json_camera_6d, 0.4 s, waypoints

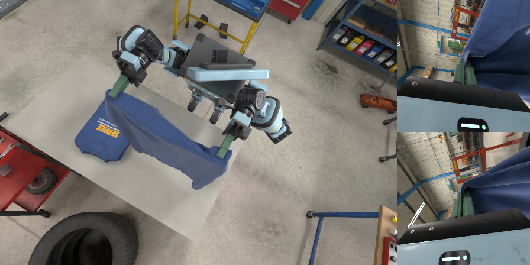R -256 -115 599, -45 85 -28, -8 27 96, 3. L 64 63 574, -50 82 -28, -10 27 96, 3. Base. Camera 2043, 15 -38 -91
{"right": {"position": [-0.256, -0.115, 0.599], "rotation": [-0.890, -0.454, 0.049, -0.085, 0.269, 0.959], "gripper": 0.003}, "left": {"position": [0.064, 0.063, 0.574], "rotation": [-0.859, -0.509, 0.056, -0.099, 0.272, 0.957], "gripper": 0.003}, "base": [0.000, 0.000, 0.000]}

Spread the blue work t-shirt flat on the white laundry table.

{"right": {"position": [-0.283, -0.052, 0.578], "rotation": [-0.877, -0.477, 0.060, -0.131, 0.356, 0.925], "gripper": 0.005}, "left": {"position": [0.043, 0.129, 0.554], "rotation": [-0.873, -0.484, 0.049, -0.146, 0.358, 0.922], "gripper": 0.001}, "base": [-0.001, 0.000, 0.000]}
